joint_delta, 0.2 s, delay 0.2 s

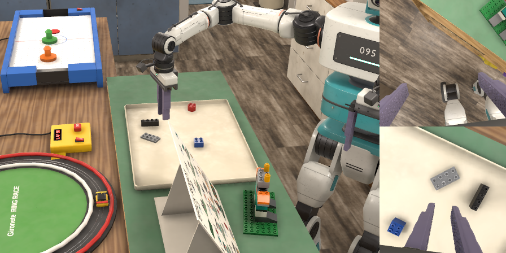R joints 65 88 -73 86 90 -83 26, 375 -581 93, 0 0 -100, -47 -88 0, 30. L joints 107 39 -89 108 -74 97 -111, 414 151 253, 0 0 -100, 0 -100 0, 128. Torso joints 331. Base. Camera 1664 483 1042, -69 -51 -51, -60 80 2

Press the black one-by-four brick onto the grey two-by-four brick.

R465494490354527541476500 L500500500500500500500500 B500500500
